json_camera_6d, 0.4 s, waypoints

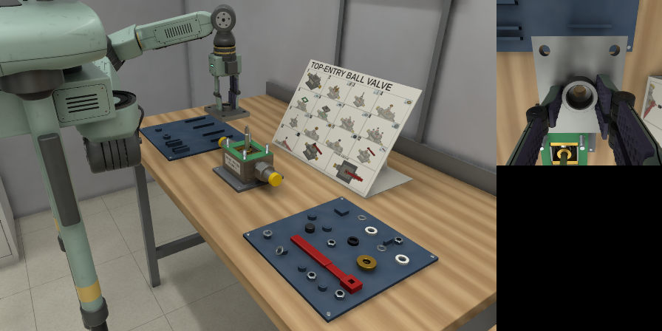R -67 -191 1201, 0 89 46, 85 -24 46, 36. Base. Camera 534, 0 -89 -46
{"arm": {"position": [-0.067, -0.191, 1.201], "rotation": [-0.522, -0.396, 0.756, 0.853, -0.244, 0.461], "gripper": 0.036}, "base": [0.000, 0.000, 0.000]}

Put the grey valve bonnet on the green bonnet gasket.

{"arm": {"position": [-0.013, -0.178, 1.053], "rotation": [-0.523, -0.401, 0.752, 0.852, -0.255, 0.457], "gripper": 0.000}, "base": [0.000, 0.000, 0.000]}
